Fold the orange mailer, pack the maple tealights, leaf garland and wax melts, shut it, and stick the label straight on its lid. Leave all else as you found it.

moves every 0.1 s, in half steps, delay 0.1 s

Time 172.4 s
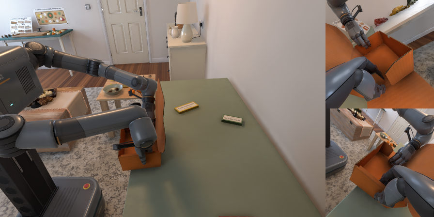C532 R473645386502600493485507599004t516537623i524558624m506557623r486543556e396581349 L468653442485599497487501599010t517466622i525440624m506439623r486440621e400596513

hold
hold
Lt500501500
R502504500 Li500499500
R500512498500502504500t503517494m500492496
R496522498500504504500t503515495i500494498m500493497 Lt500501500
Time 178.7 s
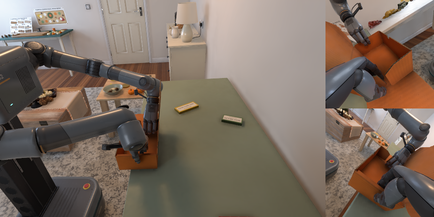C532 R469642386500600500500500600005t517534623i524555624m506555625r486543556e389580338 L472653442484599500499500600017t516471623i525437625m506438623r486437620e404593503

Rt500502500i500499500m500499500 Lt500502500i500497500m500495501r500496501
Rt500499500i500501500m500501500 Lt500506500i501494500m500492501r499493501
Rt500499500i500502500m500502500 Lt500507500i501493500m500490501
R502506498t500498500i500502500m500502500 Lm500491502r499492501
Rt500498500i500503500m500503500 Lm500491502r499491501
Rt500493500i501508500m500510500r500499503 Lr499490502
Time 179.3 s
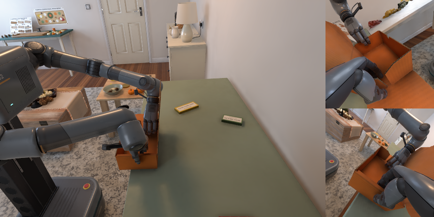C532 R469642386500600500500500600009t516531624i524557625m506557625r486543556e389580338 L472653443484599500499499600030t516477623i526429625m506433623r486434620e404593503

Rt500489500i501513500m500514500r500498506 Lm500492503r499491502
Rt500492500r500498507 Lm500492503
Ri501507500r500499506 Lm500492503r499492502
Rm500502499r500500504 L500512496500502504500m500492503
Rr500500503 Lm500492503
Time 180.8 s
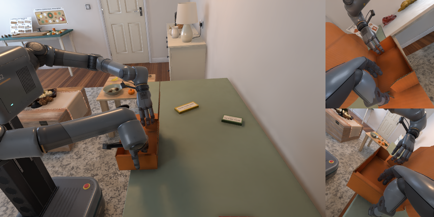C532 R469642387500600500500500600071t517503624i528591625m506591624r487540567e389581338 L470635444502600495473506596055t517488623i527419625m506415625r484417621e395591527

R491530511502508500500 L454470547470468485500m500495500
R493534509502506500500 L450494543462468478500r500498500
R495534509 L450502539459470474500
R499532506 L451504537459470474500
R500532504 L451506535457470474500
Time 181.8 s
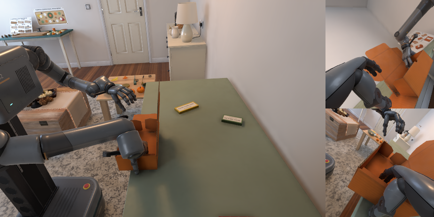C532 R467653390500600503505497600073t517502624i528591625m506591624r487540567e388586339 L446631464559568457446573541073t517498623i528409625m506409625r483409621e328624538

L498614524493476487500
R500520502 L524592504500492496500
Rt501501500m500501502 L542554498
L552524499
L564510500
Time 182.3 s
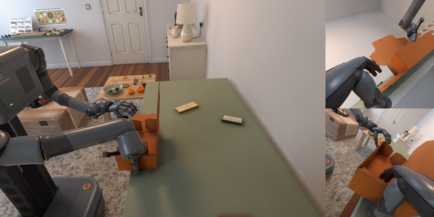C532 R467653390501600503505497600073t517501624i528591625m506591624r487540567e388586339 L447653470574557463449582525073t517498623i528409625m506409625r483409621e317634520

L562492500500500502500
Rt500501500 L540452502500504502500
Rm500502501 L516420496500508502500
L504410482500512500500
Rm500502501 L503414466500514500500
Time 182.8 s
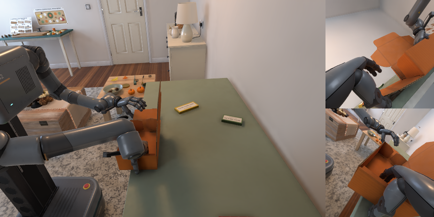C532 R467653391501600504505496600072t518502623i528591625m506591625r487540567e388586339 L459644470572557461449582527074t517499623i528409625m506409625r483409621e329634523

Rm500502501 L501422450500514500500t499498501
Rt499501500 L502432436500514500500
Rm500502502 L501446422500514500500t502494501
L502466411498514500500t504492501
R498520500m500503502 L501482407498514500500
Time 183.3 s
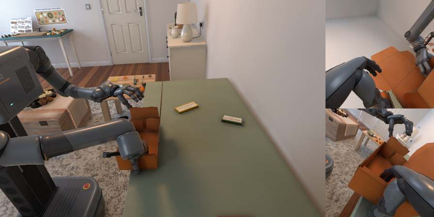C532 R467653391501600504505496600073t517502623i528592625m506591624r487540567e388586339 L459623455567558452454582534076t514501623i528409625m506409625r483409621e339632526

L502496438500510500500
L506510516500496500500t501500500
L502522580498484500500t500502500
L489536597498480500500
L474544583500480500500t499502500
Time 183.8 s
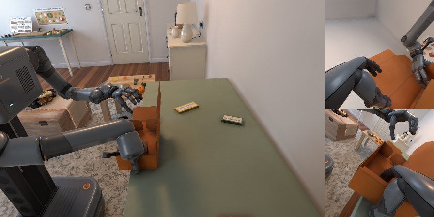C532 R467653391501600504505496600073t516502623i528592625m506591625r487540567e388586339 L458623453567557452453582533071t517496624i528409625m506409625r483409621e335633524

L453544559502478500500
Rm500504501 L434542543502478504500t499505500i500495500m500495500r500495500
Rt500500501 L419542532505480512500t500506500
L416548528508482517500
L427560531510484521500
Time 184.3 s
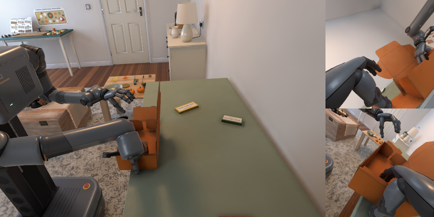C532 R467653390501600504505496600073t516502624i528592625m506591624r487541567e388586339 L440634467572562467444579525082t517502624i528405625m506404625r483404621e306633513

Rt501499500m500502501 L450570539510488523500
Rt501504500i500498500m500498500 L479580550508494519500
Rt501506500i500497500m500496500r500500498 L499574548503498514500
Rr500500497 L504544526
hold
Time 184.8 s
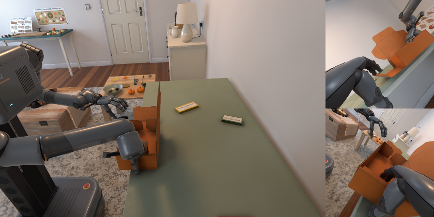C532 R467653391501600504505496600072t517502624i528591625m506591624r487541566e388586339 L431651478563574476431567525083t517504624i528404625m506404625r483404621e298628515

Rr500500497
Rr500500497 L502504500
Li500499500
Rr500500497 Lt500501500i500497500m500498500r500504500
Rr500501498 Lt500505499i501494500m500495500r502522495
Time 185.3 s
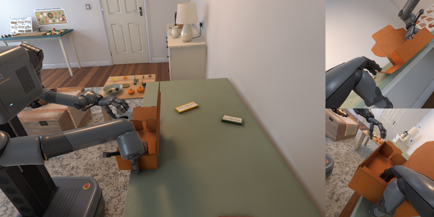C532 R467653391501600504505496600071t517504624i528590625m506591624r487541561e388586339 L431652479563574477430567525083t517504624i528404625m506404625r483404621e298628516

Lt500508498i501492499m500492500r504550473
Lt500508498m500492500r503548455
Li500496499m500494500r502529453
Lr500508472
hold
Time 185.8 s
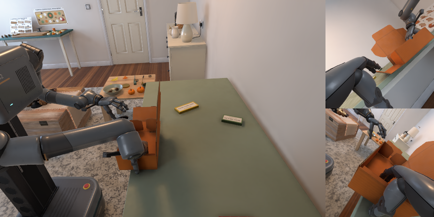C532 R467653391501600504505496600071t517504624i528590625m506591624r487542559e388586339 L431652479563574477430567525096t517512622i529394624m506394625r487459578e298628516

Lr500500497
Rt500502501m500497501
Rt500501500i500499500m500498500 Lr500500499
Rt500500501r500500501
Rt500499500i500501500m500498501r500499502
hold
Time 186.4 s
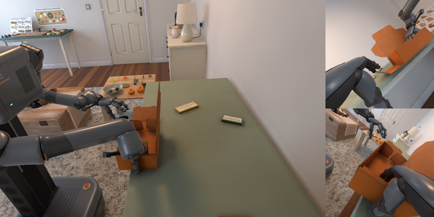C532 R467653391501600504505496600071t517504624i528590625m506592624r487542560e388586339 L431652479563574477430567525096t517513622i529393623m506393625r487460567e298628516

Rt500498500m500499501r500499502
Rt500499500m500498501r500500502
Rm500499501
Rt500502500i500499500m500498501
Rt500505500m500497500r500500499
Ri500498500r500500498
Rt500504501m500497501r500500497
Rt500501500i500499500m500498501
Ri500500501r500501500
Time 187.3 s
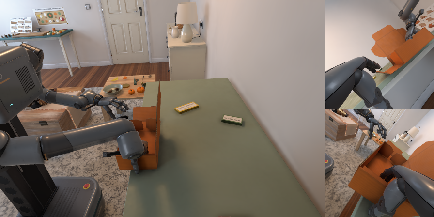C532 R467653391501600504505496600071t517504624i528590624m506591624r487541560e388586339 L431652479563574477430567525096t517513622i529393623m506393625r487460567e298628516

Rt500499500r500500501
Ri500501500m500499501r500500502
Rt500499500r500499502
Rt500501500m500498501
Rt500502500i500499500
Ri500500501
Rt500501500
Rt500499500i500501500m500499501
hold
Rt500501500
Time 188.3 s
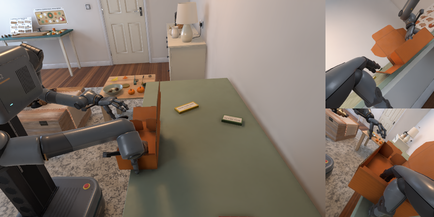C532 R467653391501600504505496600071t517503624i527590625m506591624r487541562e388586339 L431652479563574477430567525096t517513622i529393623m506393625r487460567e298628516

Rt500501500
hold
hold
Rt500499500r500500501
hold
hold
Rt500499500r500500501
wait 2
Rt500502500
Rt500503500i500500499m500498500r500500499
Rt500503500i500499500r500500498
Ri500500501
Rt500501501i500500501
Ri500501500m500499501
Rt500499500
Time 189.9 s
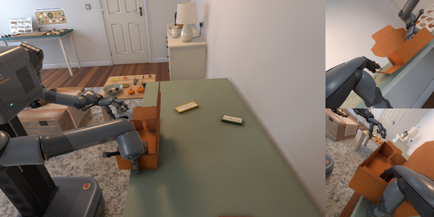C532 R467653391501600504505496600071t517503624i527590625m506591624r487541562e388586339 L431652479563574477430567525096t517513622i529393623m506393625r487460567e298628516

Rt500501500m500499501r500500501
Rt500504500i500498500m500497500r500500499
Rr500500498
hold
Rt500502500m500497501
Ri500499500m500498501
Rt500501500r500500501
Rt500499500
Rm500499501r500500502
Ri500500501r500500502
hold
Rr500500502
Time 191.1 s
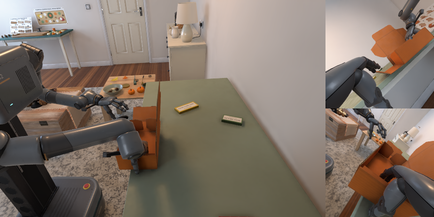C532 R467653391501600504505496600071t517503624i527590625m506590624r487541563e388586339 L431652479563574477430567525096t517513622i529393623m506393625r487460567e298628516

Ri500500499
Rt500503500i500499499m500497500
Rt500504500r500500498
Rt500503500
Rt500502500m500498501
Rt500501500m500499501
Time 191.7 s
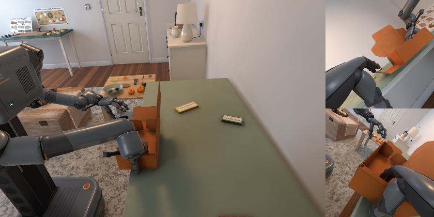C532 R467653391501600504505496600070t517503624i528590624m506590624r487541562e388586339 L431652479563574477430567525096t517513622i529393623m506393625r487460567e298628516

Rt500500501i500500501r500500501 L504502500t500495502i500501501m500501500
R498522498t500499500 L522472496505514508500t500487502i499507502m500506500
R498526498r500500502 L547432489510532517500t500485502i499511501m500512500e603472633
R500528500 L565422482512544523500i499514501m500512500e656442662
L574436471514550525500i499511500m500512500e690400655
L583454462518550522500t500498500i499511500m500512500e697384610
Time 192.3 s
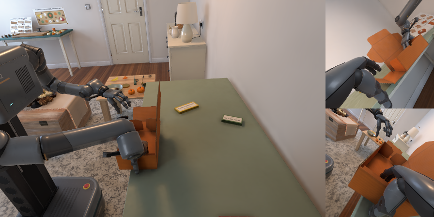C532 R467653391501600504505496600071t517502624i527590625m506590624r487541564e388587339 L439640476550581470431558543079t517500624i528405625m506404625r487460567e318622538

L592466459520548518500i499511500m500512500e685410542
Rr500499501 L600476454518548516500t500498498i499511500m500512500e671450485
L610488449515546515500t500493499i499511500m500512500e666472446
L612504449515542513500t500491500i499512500m500512500
L606520456517536510500t500489500i499513500m500512500
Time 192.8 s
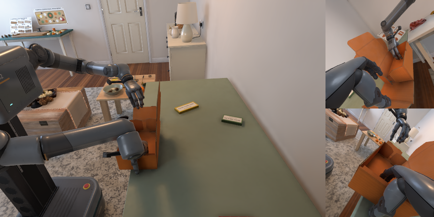C532 R467653391501600504505496600071t517502623i527590625m506590624r487540565e388587339 L462631465520593469451537579055t517494624i526423625m506422625r487460567e367604546

L577542466513528507500t500489500i499513500m500512500
Rr500500501 L532566481506516501500t500489500i499507500m500511500
R498528498 L498564478502504500500t500489500i499506500m500506500
L478534460502492502500t500488500m500504500
L478510440504480502500t500488500
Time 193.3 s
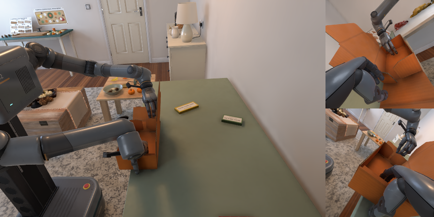C532 R467653391501600504505496600071t517502623i527590625m506590624r487540565e388587339 L476641456509596474468527591023t517478624i525438625m506439625r487460567e387603529

L489506431502470500500t501492498i500505498m500505498r500500499
L502508434498462498500t502484494i499509496m500508496r500500497
L511508443496454496500t500498500i500499500m500498500r500500499
L516508452493450495500r500500501
L518508458489450491500m500492503
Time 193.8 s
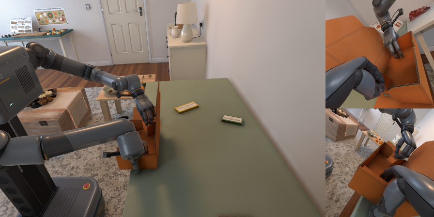C532 R467653391501600504505496600071t517502623i527590625m506590624r487540566e388587339 L474642441516596479442527577000t518460621i524446623m506447622r487460565e384609526

L521508466489450487500m500494502
L526510473489452485500
L522510482491464487500
L513510493495482492500
L501490508500498498500m500497502
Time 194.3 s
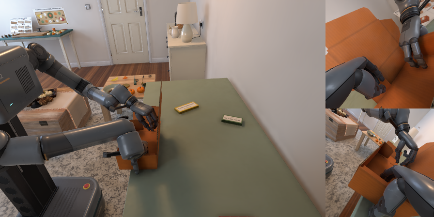C532 R467653391501600504505496600071t517502623i527590625m506590624r487540566e388587339 L478643432535592480420540544009t517466624i525441625m506441624r487460567e375626510

L485454528502508500500
L470436539500510500500
L462444540498506498500m500501500
L446464541497500494500m500502499
L420482546495496492500m500503499
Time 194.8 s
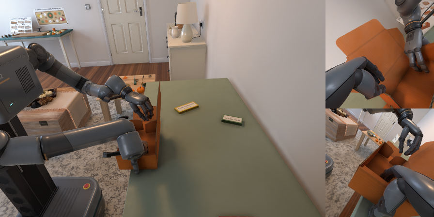C532 R467653391501600504505495600072t517502623i527590625m506590624r487540566e388587339 L471629440537590478423543546010t517466624i525441625m506438626r487460567e369625521

L403496556495496492500t500505500i500495500m500497499e399516558
L400508570495494490500t500511500i501489500m500490499e378506564
L407522577495494490500t500516500i501485500m500485500e363498555
L417530574495496490500t500518500i502483500m500483500
L428538567495496490500t500518500i502483500m500482500
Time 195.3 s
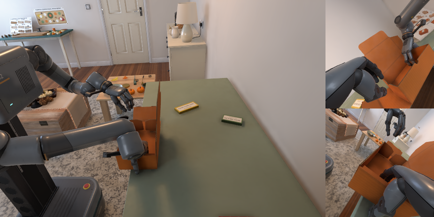C532 R467653391501600504505496600072t517502623i527590625m506590624r487540566e388587339 L447628455546585476425552540028t517475624i526431625m506431625r487460567e342627533

L443544560495494488500t500518500i502482500m500482500
L461552554495494488500t500498500i500503500m500503500
L477558548495494492500t500498500i500503500m500503500
L488570543495492494500t500502499i500499499m500499499
L494588539497492494500t500512500i501488500m500488500
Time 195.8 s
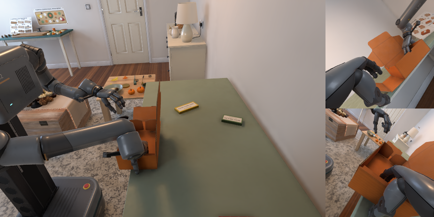C532 R467653391501600504505496600072t517502623i527590625m506590624r487540566e388587339 L432638471556579473429562534055t517489624i527418625m506418625r487460567e310624533

L499604532497492494500t500513500i501487500m500487500
L504616526497492494500
L506596518500494496500
L505548506500498498500
hold
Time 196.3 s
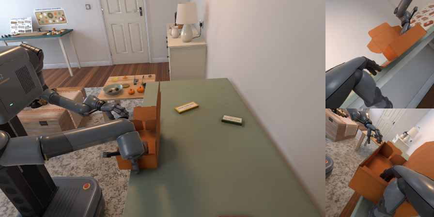C532 R467653391501600504505496600072t517502623i527590625m506590624r487540566e388587339 L431663479562574475431567527083t517503624i528404625m506404625r487460567e302629518

hold
hold
L534504495
L561504488
L567504486
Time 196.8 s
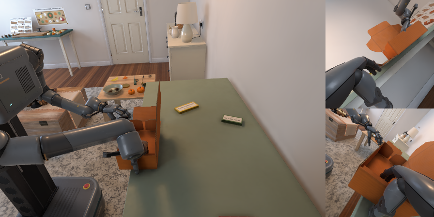C532 R467653391501600504505496600072t517502623i527590625m506590624r487540566e388587339 L436664478563574475431567527083t517503624i528404625m506404625r487460567e304630518

L557500484
L536474478
L519450472500496500500
L513438469500494500500
L511438465500492502500t500502500i500497500m500498500
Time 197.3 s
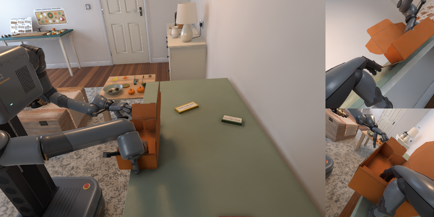C532 R467653391501600504505495600072t517502623i527590625m506590624r487540566e388587339 L446655472563574476430567525083t517503624i528405625m506404625r487460567e315635515

L506444455503480510500i500496500
L499450446506468520500i501495499m500498500e507524401
L496456440506466522500t500501500i500496499e520518412
L498464434504470516500t500498500i500499499m500501500e534514436
L499472430501478510500t500497501e543510462
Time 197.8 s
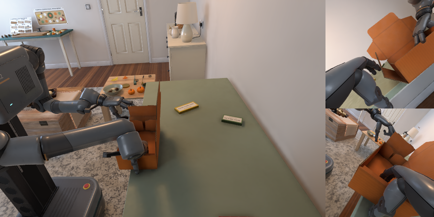C532 R467653391501600504505496600071t517502623i527590625m506590624r487540566e388587339 L445642459556582492418557511088t517506624i528401625m506401625r487460567e317639497

L501478432500484504500t500488502i500505501m500506500r500500498e546508479
L504490457t501479502i499510502m500511500r500500497e531504491
L504502483t501477501i499512502m500511500r500500497e514502497
Lt501486499r500500497e506500501
Lt499517498i501494499m500492500r500500503
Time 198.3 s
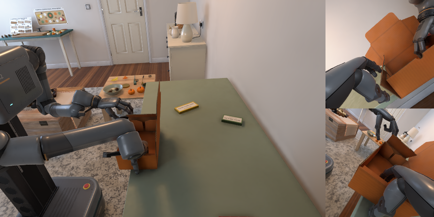C532 R467653391501600504505496600071t517502623i527590625m506590624r487540566e388587339 L445637448555584498416555502055t517483626i527410626m506413625r487460564e324641491

Lt499522498i501491498
Li501490497
Lr500500501
hold
hold
